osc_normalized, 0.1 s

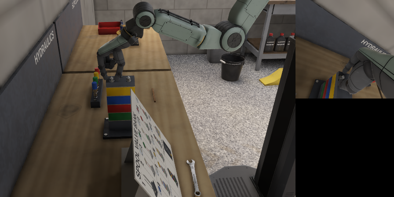R 724 70 262, 0 0 -100, 94 -33 0, 11, tips 19 36 148, 20 80 153, 8 52 89, -13 48 79. Base. Camera 676 1062 733, -8 -86 -50, -100 9 1

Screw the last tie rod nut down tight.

[-0.005, -0.003, -0.009, -0.001, 0.001, -0.039, 0.81, 0.000, 0.000, 0.000, 0.000, 0.000, 0.000, 0.000, 0.000, 0.000, 0.000, 0.000, 0.000, 0.000, 0.000, 0.000]
